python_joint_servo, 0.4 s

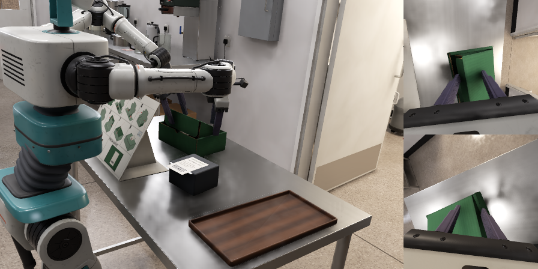R joints 89 23 -94 66 -84 66 -103, 623 -75 102, 20 29 -94, -53 -78 -35, 61. L joints 117 13 -128 95 -89 53 -9, 552 64 117, 39 0 -92, 92 1 39, 62. Torso joints 385. Base. Camera -368 -1053 573, 65 68 -34, 74 -67 7
right.servo_j([1.558, 0.394, -1.635, 1.157, -1.474, 1.157, -1.803])
right.gripper.move(0.061)
left.servo_j([2.040, 0.231, -2.227, 1.662, -1.550, 0.932, -0.165])
left.gripper.move(0.062)
torso.move(0.385)
base.move(0.000, 0.000, 0.000)

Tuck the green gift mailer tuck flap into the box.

right.servo_j([1.641, 0.497, -1.607, 1.284, -1.468, 1.193, -1.719])
right.gripper.move(0.062)
left.servo_j([1.978, 0.251, -2.176, 1.633, -1.548, 0.982, -0.207])
torso.move(0.384)
base.move(0.000, 0.000, -0.001)
